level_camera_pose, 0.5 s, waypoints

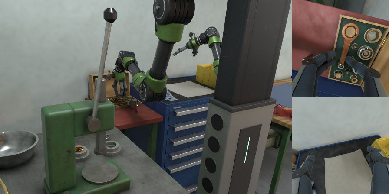R 272 297 1777, -31 64 70, 91 0 40, 126, tips 0 -75 146, 12 74 147, -12 74 147. L -126 511 1500, 3 100 -6, -63 7 77, 23, tips 0 21 145, 12 -19 147, -12 -19 147. Base. Camera 1489, 2 33 95, 100 -6 0
R568574694469564570591500540126t500500500i500500500m500500500 L468628625503600494437507577023t500500500i500500500m500500500 B500500500

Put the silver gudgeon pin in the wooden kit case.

L484624612506600499403506524023
